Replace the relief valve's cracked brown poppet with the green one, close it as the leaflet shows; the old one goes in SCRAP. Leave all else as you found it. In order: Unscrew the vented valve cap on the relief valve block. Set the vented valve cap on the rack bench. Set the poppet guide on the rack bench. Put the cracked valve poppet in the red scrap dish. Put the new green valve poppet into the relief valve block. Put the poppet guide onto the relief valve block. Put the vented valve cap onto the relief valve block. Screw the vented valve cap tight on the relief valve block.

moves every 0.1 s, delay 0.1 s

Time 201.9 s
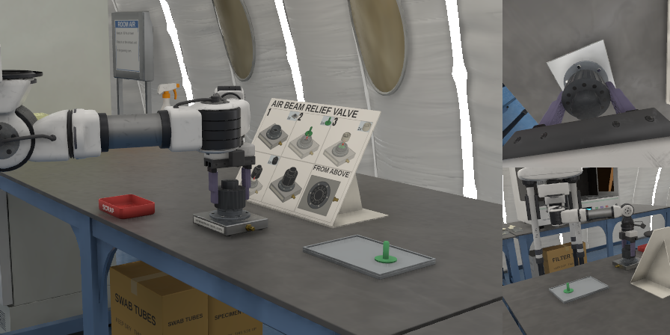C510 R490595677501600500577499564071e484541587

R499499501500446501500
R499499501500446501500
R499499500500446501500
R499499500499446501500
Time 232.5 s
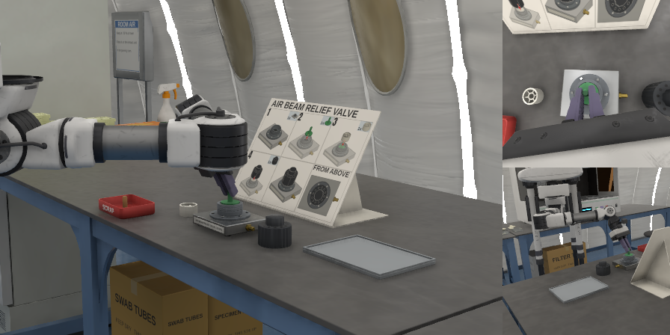C510 R491592678534584541577500436010e487545565

R500506500
R500506500
R500504500
R500502500
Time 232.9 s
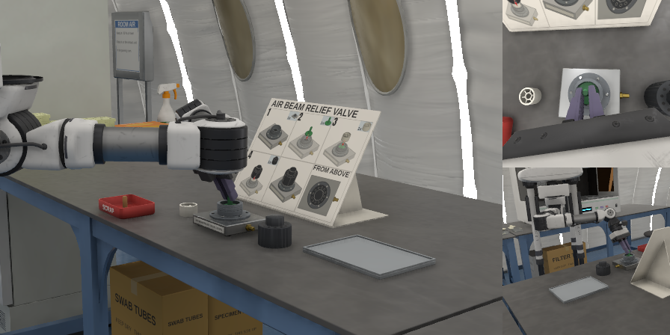C510 R491594678534584541577500436010e487546565

hold
hold
R500500500500500501515
hold
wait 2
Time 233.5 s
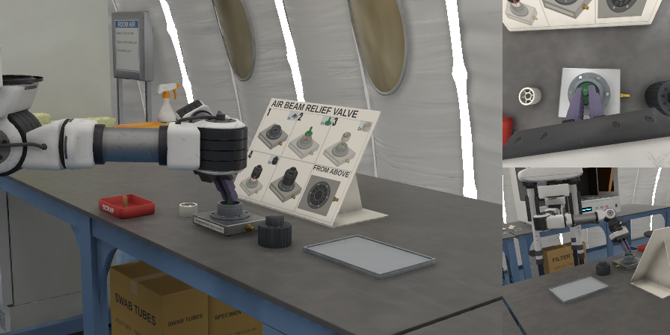C510 R491594678534585541577500436023e487546565

R499497500
R498484502
R494475508500499500534
R482482520500495500500
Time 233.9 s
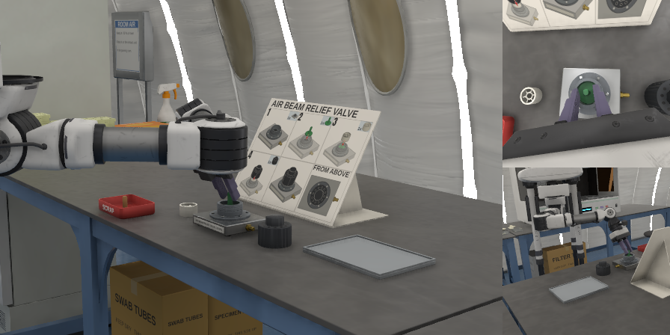C510 R490590679534585541577500436032e487543567

R471498532500491500500
R465510539499490500500
R464514540499490500500
R463515540499490500500
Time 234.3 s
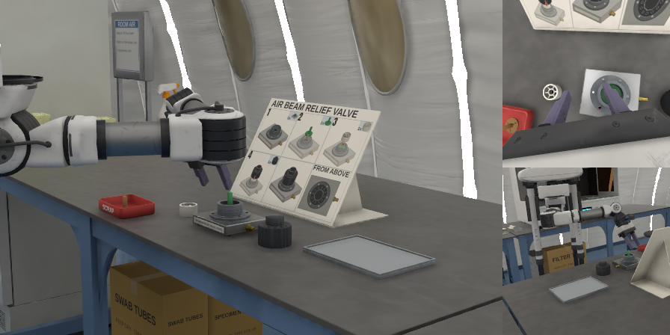C510 R479590692529585544584500446059e486544581

R465515538500491501500
R471513532500492501500
R479509523500494500500
R489504512
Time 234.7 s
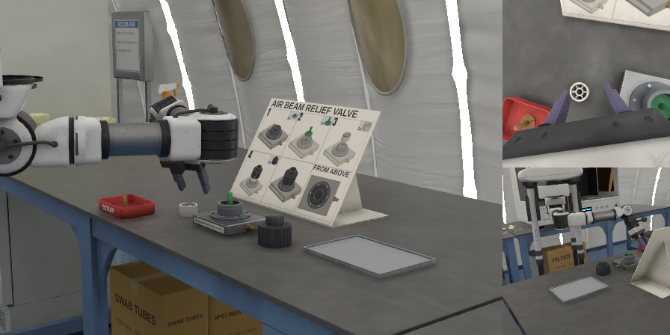C510 R466595706522586546590500456059e482547595

hold
R500500500
hold
R500503500
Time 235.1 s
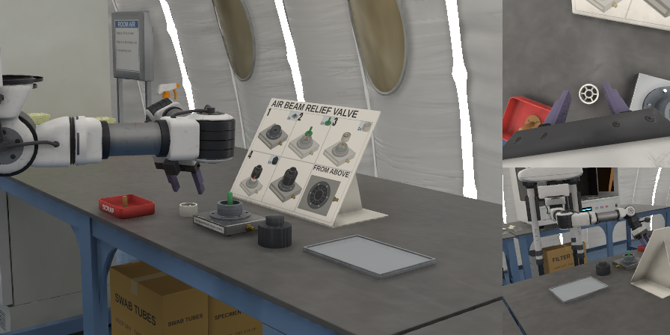C510 R464596708522586547591500457059e482547596

R500515499
R500525499
R500526499
R500518500500500500472
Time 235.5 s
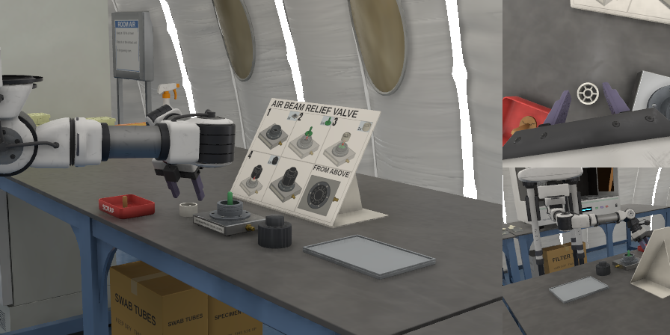C510 R464602708522586547591500458059e481551596

R499510500
R500504500
hold
hold
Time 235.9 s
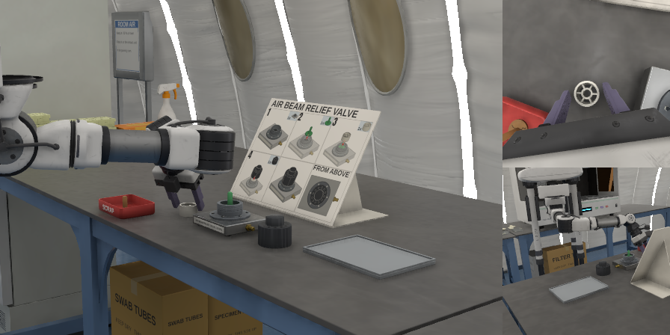C510 R464606708522586547591500458051e481552596

hold
hold
hold
R500488500
R500476500
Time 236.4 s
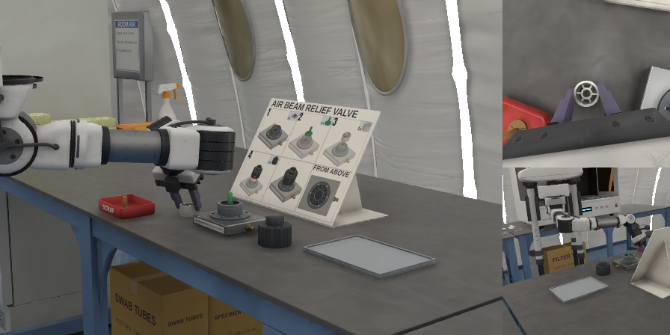C510 R464606708522586547591500458042e481552596

R501468499
R504470496
R512472489500503500500
R519475480500505500500
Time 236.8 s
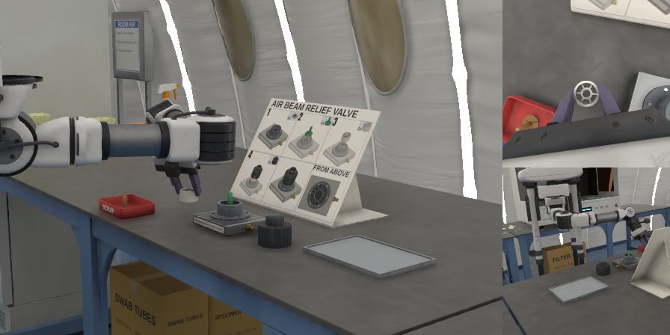C510 R465594707522586547590500457042e482545594

R527479471500508500500
R532483465500509500500
R535485463500509500500
R535486463500509500500
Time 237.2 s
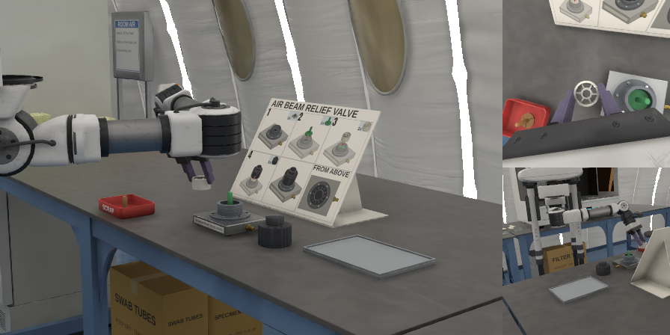C510 R476586694527585544585500447042e486542580

R534486463500509500500
R532490465500509500500
R522503476499506500500
R511515488499503500500
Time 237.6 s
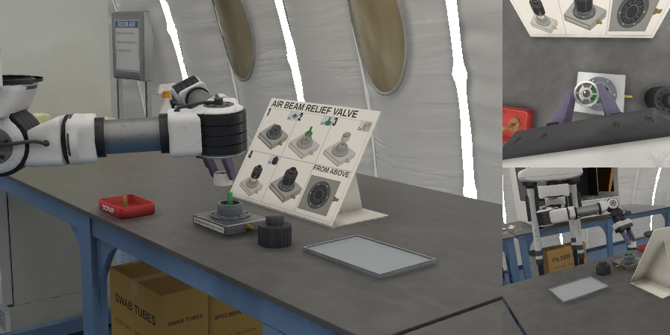C510 R490581680532585541578500437042e487540567

R503514497
R501506499
R500500500
hold
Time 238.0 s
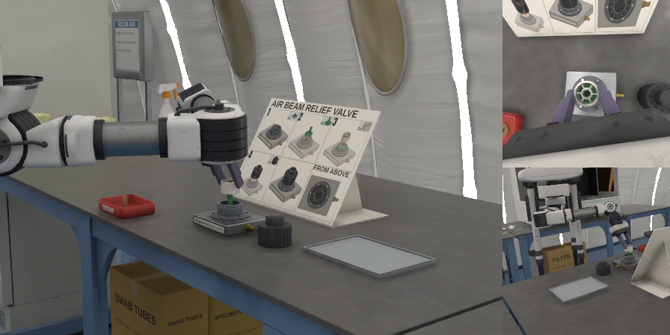C510 R491585678533586540577500436042e487542566

hold
R500501500
R499503500
R499505500
R499506500
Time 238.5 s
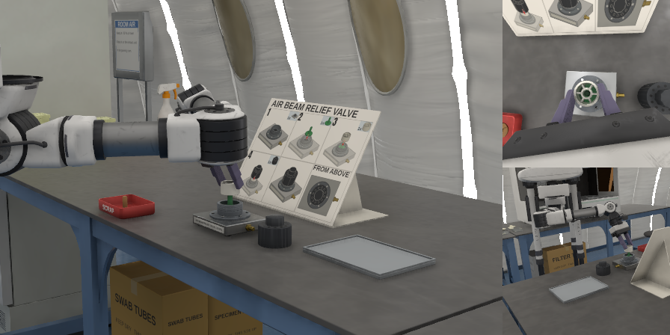C510 R491586678533586540577500436042e487542566

R500506500
R500506500
R500506500
R500506500
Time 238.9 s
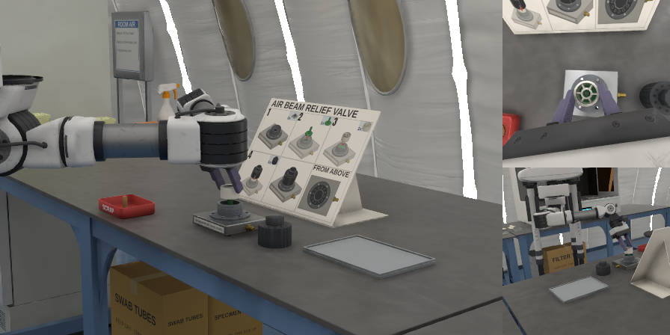C510 R491589678533586540577500436042e487544566

R500506500
R500506500
R500506500
R500506500
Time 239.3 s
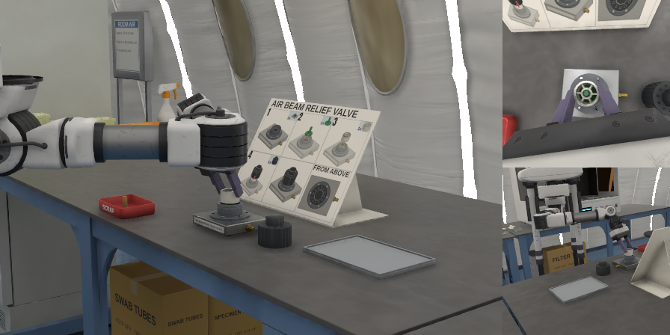C510 R491591678533586540577500436042e487545566

R500506500
R500506500
R500505500
R500503500
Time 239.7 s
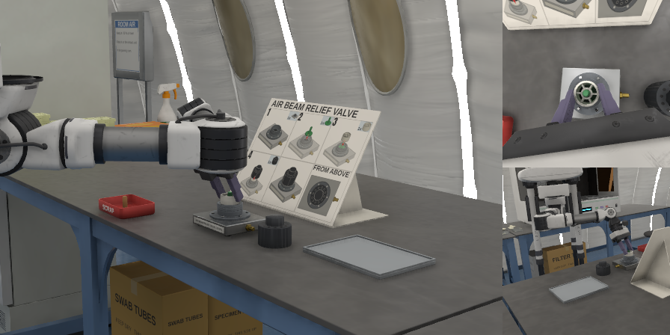C510 R491594678533586540577500437042e487546566

hold
hold
R500501500500500501516
hold
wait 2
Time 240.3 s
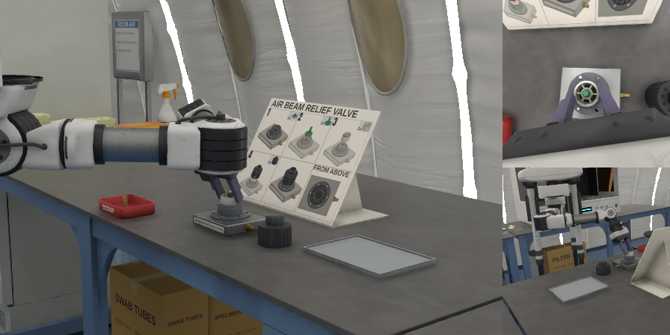C510 R491594678532586540577500436046e487546566

hold
hold
R501492498
R504477496
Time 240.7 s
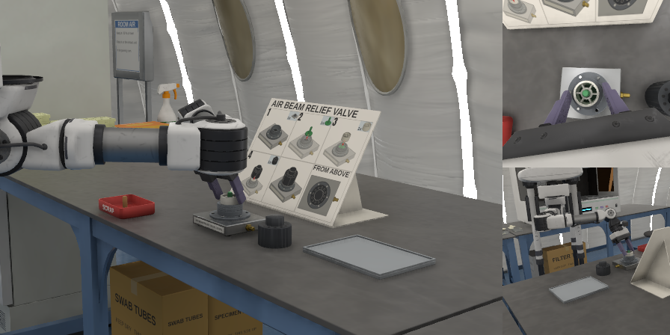C510 R491594678532586540577500437058e487546566

R508472491497497500534
R512481484493492503500
R516495477489488505500
R520502472487487506500
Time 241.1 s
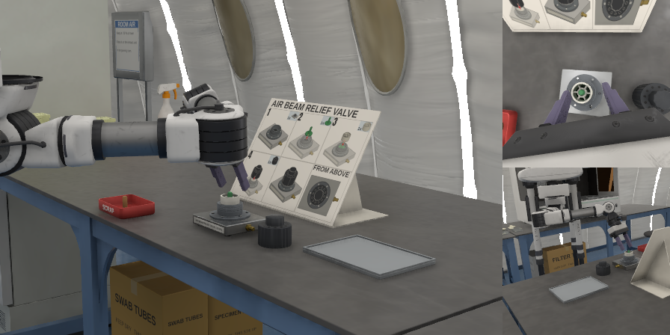C510 R494586673527589537582499442068e487541561

R521504470487486506500
R522505468487486506500
R522505468486486505500
R523505468486486505500
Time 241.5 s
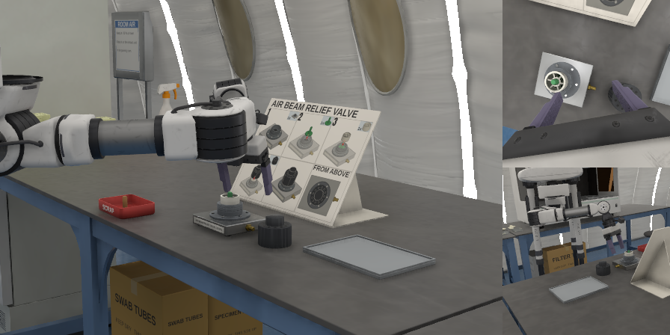C510 R503587661513596524592497460092e487539557

R523505468486486506500
R523505468487486506500
R520507473489488505500
R515510480491491503500
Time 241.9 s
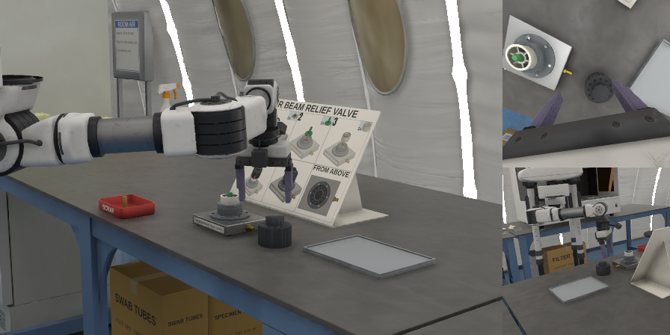C510 R512589647502600507598499479092e487537557

R508510488494495501500
R503506495498498500500
hold
R500500500500500500500
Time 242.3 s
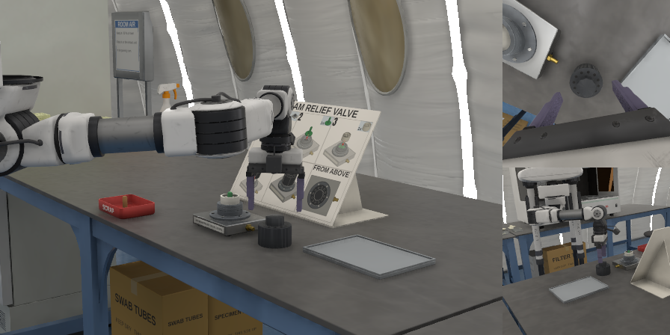C510 R515593643500600500599500486092e487538557

hold
R500507501
R500519500
R499528500
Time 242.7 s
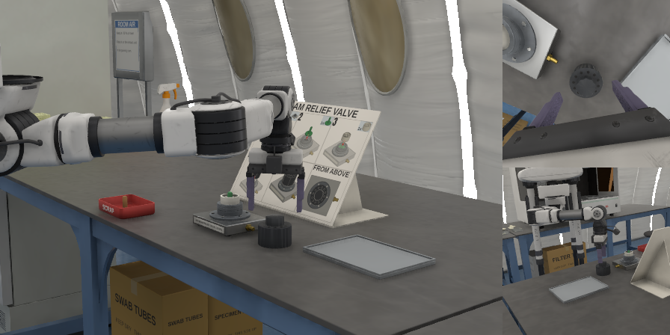C510 R515594643500600500599500486092e487539557

R500530500
R500525500
R500519501
R500512500500500500467
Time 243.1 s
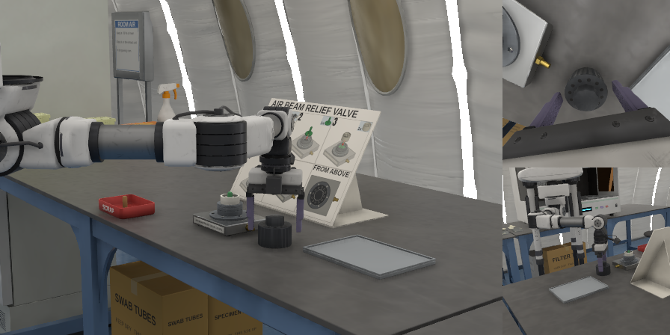C510 R515605643500600500599500486092e487544557

R500507500
R500502500
hold
hold
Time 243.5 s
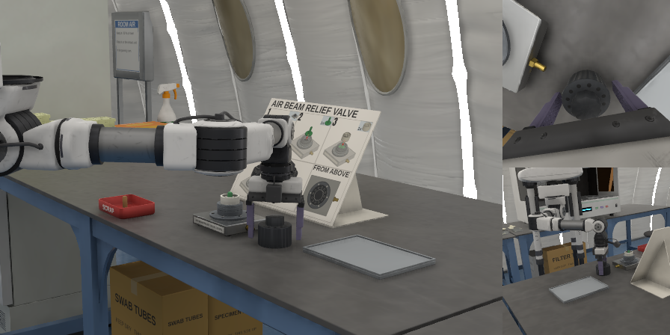C510 R515608643500600500599500486080e487545558

hold
hold
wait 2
R500489500500494500500
R500478500500489500500
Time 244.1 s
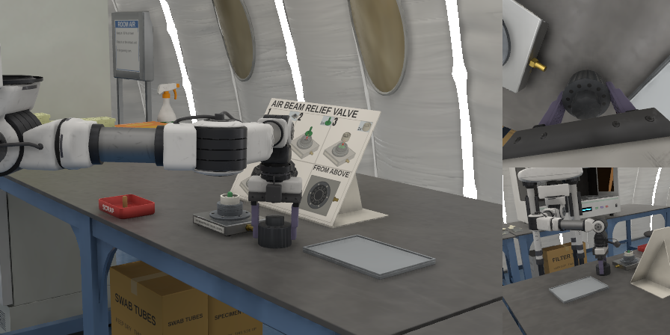C510 R515608643500600500599500486071e487545557

R499470501500485500500
R497470503500483500500
R493472510500482500500
R489477515500481500500
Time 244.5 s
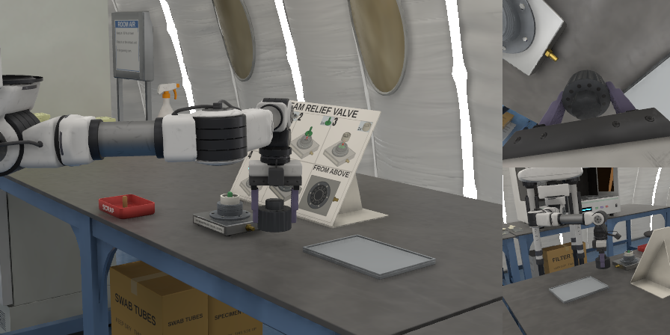C510 R514596644500600500600500508071e487539559

R484482522500481500500
R481486526500481500500
R480488529500481500500
R479489529500482500500
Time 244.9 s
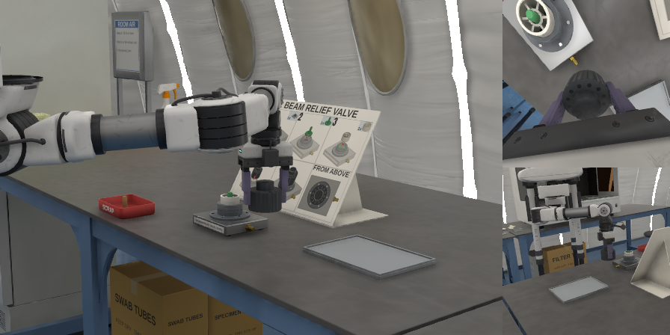C510 R507589654500600500594500535071e487535567

R479489529500482500500
R479489529500481500500
R479489529500481500500
R479489529500481500500
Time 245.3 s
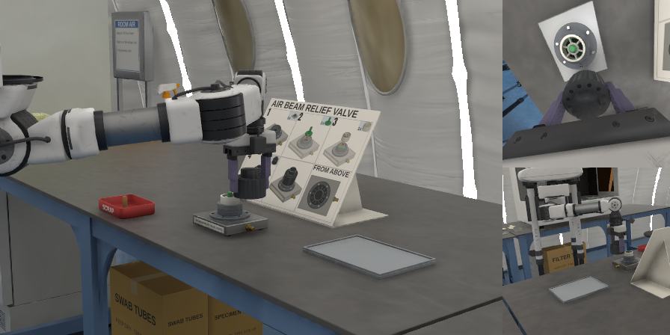C510 R499584666500600500581500558071e486533578

R480491528500481500500
R482495525500482500500
R488506516500485500500
R495514507501489500500
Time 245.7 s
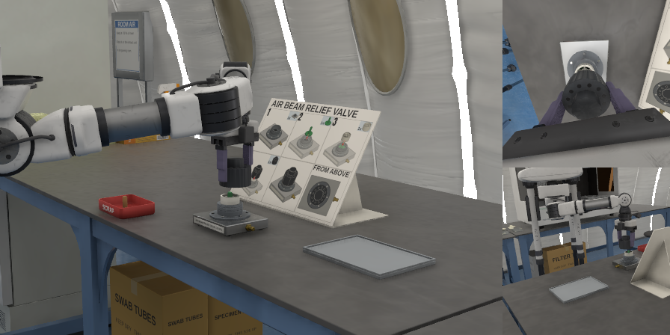C510 R491582677500600499563500577071e483533588

R499513502501494500500
hold
hold
hold
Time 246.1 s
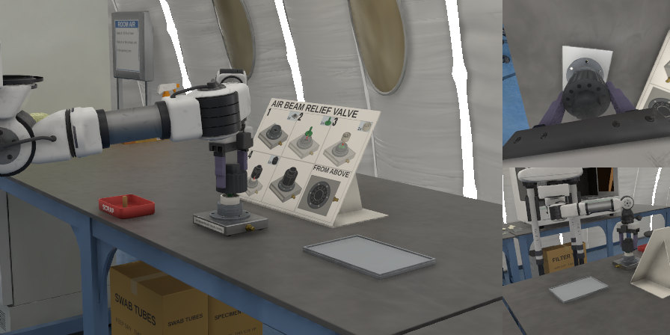C510 R490586678500600500557500582071e484534588

R498508499
R497517499
R497519500e501512501
R499514500e501510501
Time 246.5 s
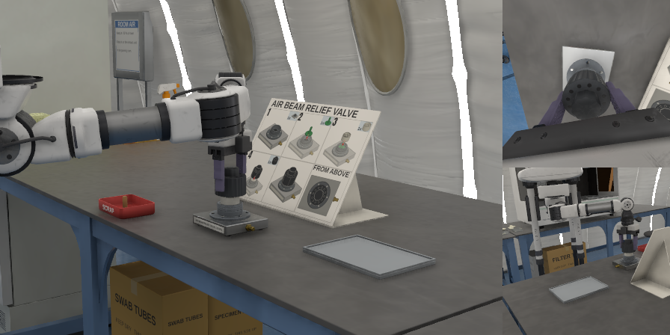C510 R490590677500600500558500582071e484537587

R499510500500499500500e501508500
R500508500
R500506500
hold
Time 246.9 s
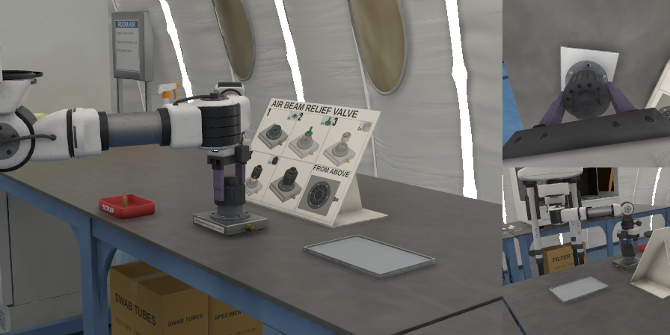C510 R490594677500600500557500582071e484540587

hold
hold
R500500500500511500500
R500500500500524500500
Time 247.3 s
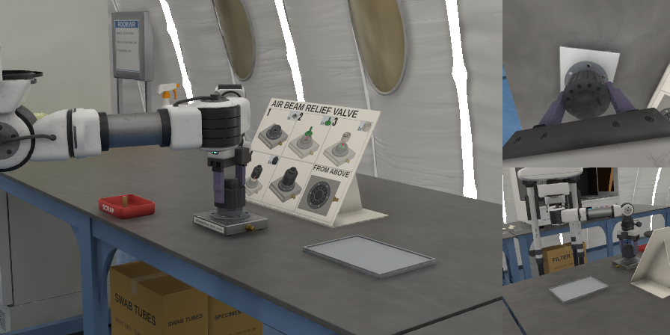C510 R490594677500600500558500582071e484540587

R500500500500538500500
R500500500500547500500
R500500500500552500500
R500500500500553500500
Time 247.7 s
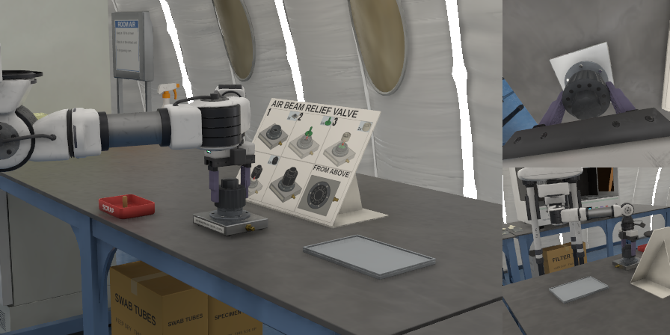C510 R490594677500600500592500539071e484539587

R500500500500553500500
R500500500499553500500
R500500500499553500500e500503500
R499500500499553500500
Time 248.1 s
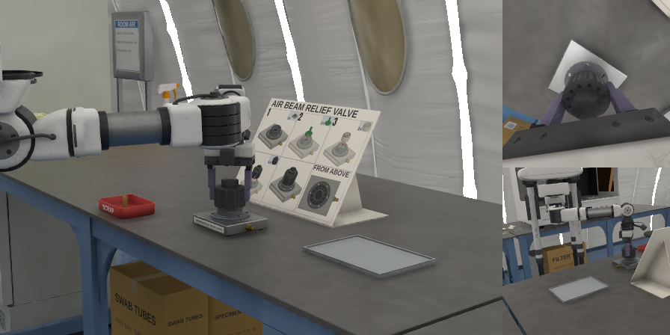C510 R490595677500600500594500465071e484539587

R499500500499553500500
R499500500499553500500
R500500500499553500500
R499500500499553500500
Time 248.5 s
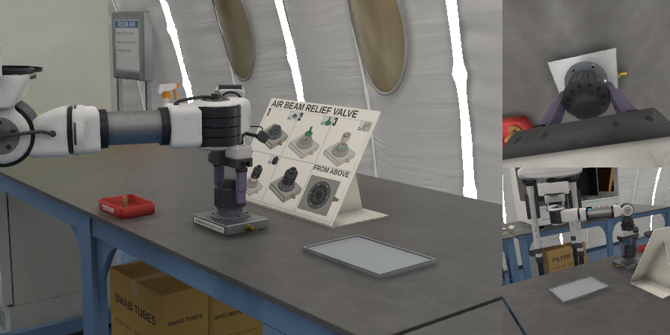C510 R490595677500600501545501411071e484539587

R499500500499554500500
R499500500499554500500
R499500500499553500500
R499500500499553500500
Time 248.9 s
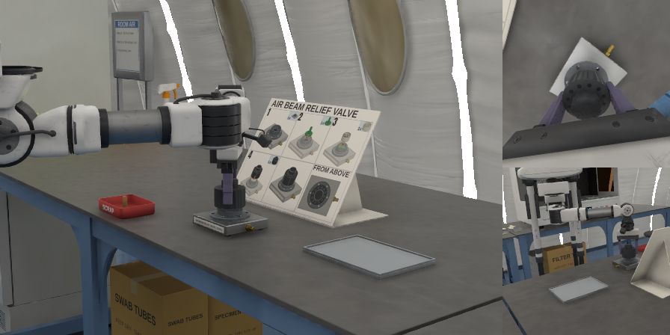C510 R490595677500600501472501404071e484539587

R499500500499553500500
R499500500499550501513
R499500500500534501500
R499500500500516500500
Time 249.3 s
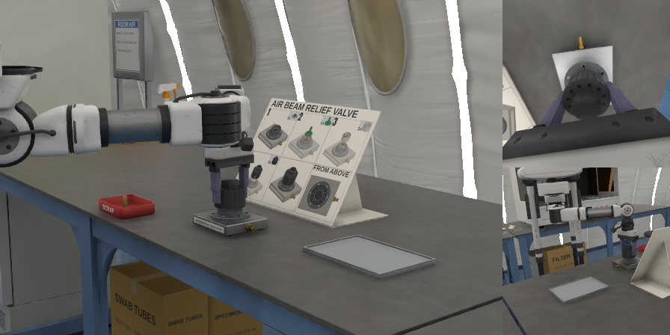C510 R490595677501600501416501446071e484538587

R499500500499503501500
R500500500499494501500
R501500500500475500500
R500500500500456500500
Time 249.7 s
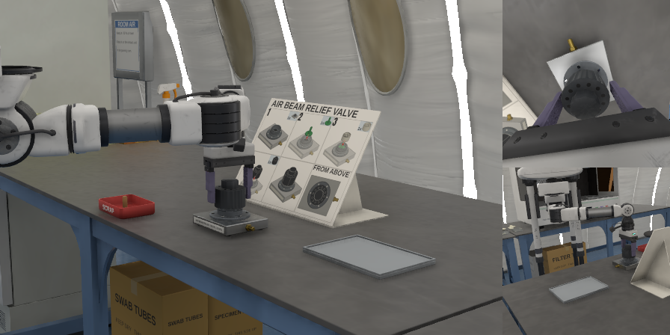C510 R490595677500600500416500446084e484538587

R500500500500445500500
R500500500500443500500
R500500500501443500500e500504500
R500500500500443500500
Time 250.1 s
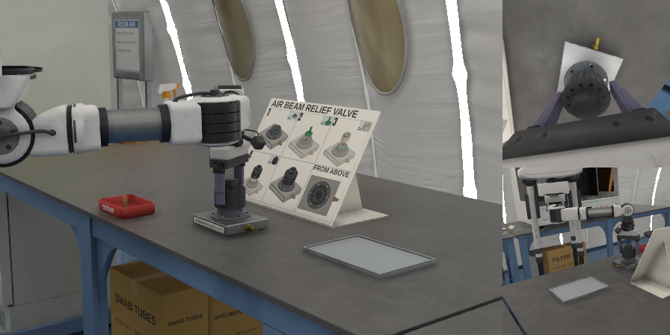C510 R490595677500600500476500403084e484538587

R500500500500443500500
R500498501500443500500
R500500500500443500500
R500501500500442501500
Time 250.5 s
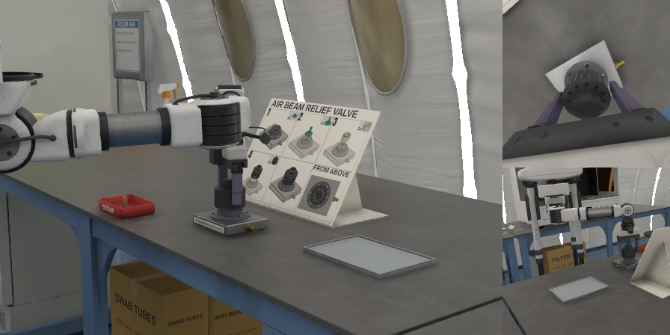C510 R489595678500600500553500415084e484539587

R500501500500442501500
R500500500500443500500
R500499500501443500500
R500500500500443500500
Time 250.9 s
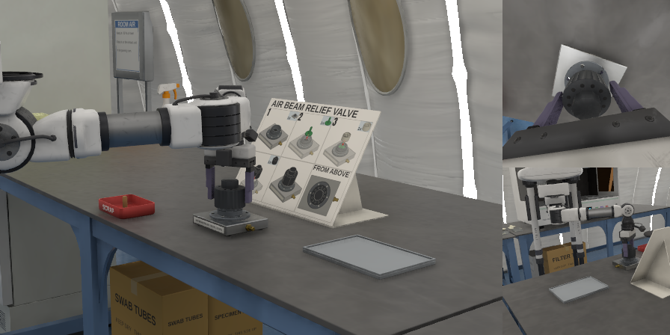C510 R490595678500600500598500480084e484539588

R500500500500443500500
R500500500500443500500
R500500500500443500500
R500500500500443500500
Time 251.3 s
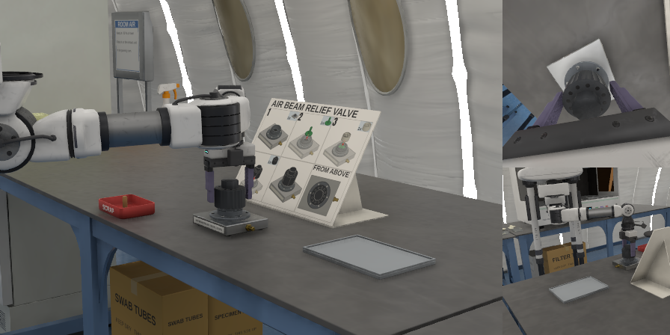C510 R490595678500600500582500557084e484539588

R500500500500443501500
R500500500500443501500
R500500500500443500500
R500500500500445500476e500503500
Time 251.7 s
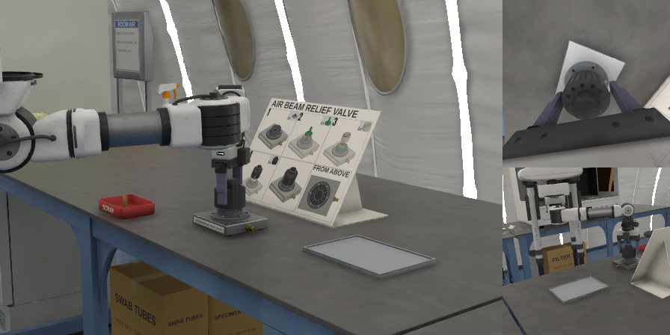C510 R490595678500600500515500599084e484539588

R500500500500459500500
R500500500500476500500
R500500500500490500500
hold
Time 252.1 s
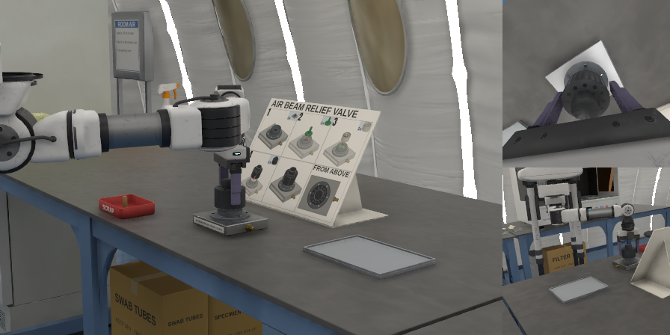C510 R490595678500600500466500594075e484540588

hold
hold
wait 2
R500501500500523500500
R500501500500546500500
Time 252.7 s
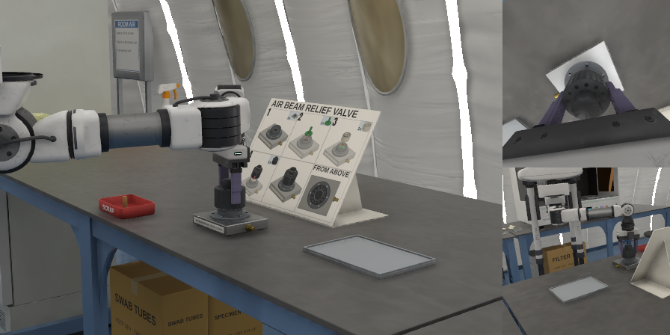C510 R490595677500600500467501594070e484540588

R500501500500558500500
R500501500500558500500
R500501500500558500500e501504500
R500501500500558500500
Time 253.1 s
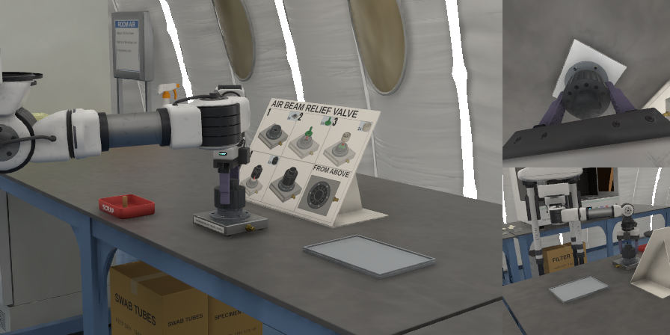C510 R490595677500600500544500590070e484540588

R500501500500559500500
R500501500500559500500
R500501500500558500500
R500501500500558500500
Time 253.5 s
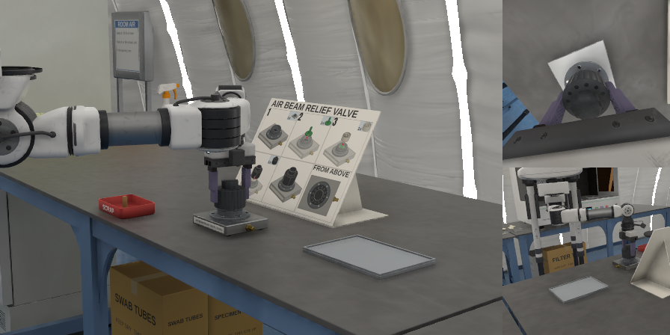C510 R490595677500600500596500528070e484540587

R500501500500559500500
R500501500499559500500
R500501500499558500500
R499501500499558500500
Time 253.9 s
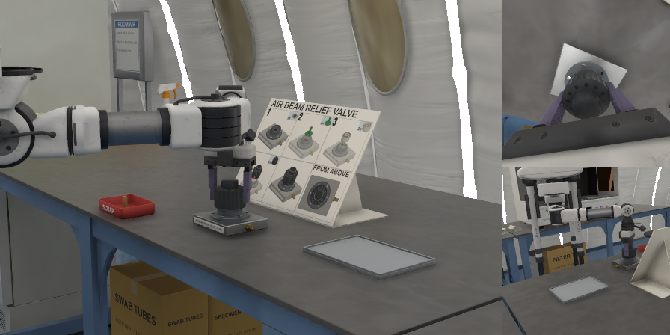C510 R490595677500600500586501449070e484539587

R500501500500559500500
R500501500499559500500
R500501500499558500500
R499501500499558500500
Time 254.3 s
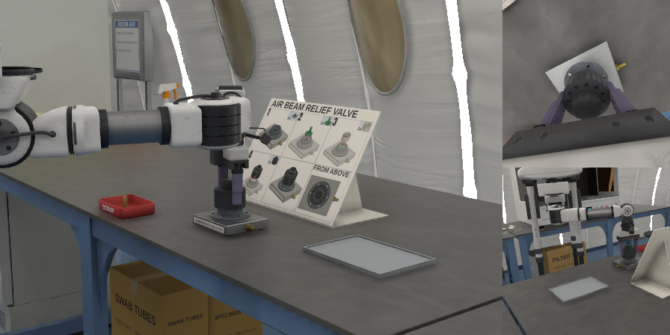C510 R490595677500600501521501402070e484539587

R499501500499559500500
R499501500499559500500e499502501
R499501500499558500500
R500501500499555500514
